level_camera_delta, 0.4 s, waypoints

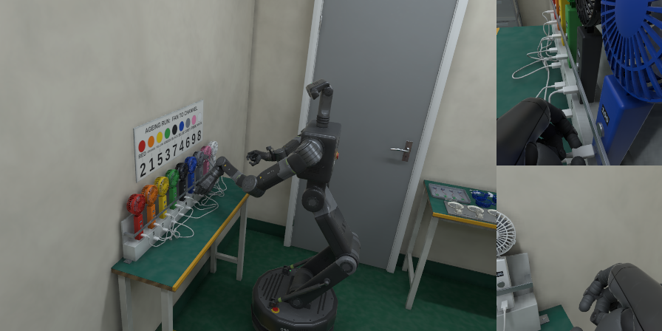R 58 862 2146, -74 66 -10, -42 -34 84, 9, tips 17 30 106, 18 64 108, 6 43 74, -10 40 66, -21 39 59. L -232 937 1834, -55 81 20, 25 -7 97, 0, tips 16 -36 105, 18 -57 108, 7 -44 67, -10 -40 60, -21 -40 54. Base. Camera 1023, 3 38 92, 100 -7 0

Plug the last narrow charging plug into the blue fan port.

R500500500500500500499t500500500i500500500m499500500r500500500l501500499 L495497503504498500501t505483490i504517488m500499497r500498497l500498497 B500500500
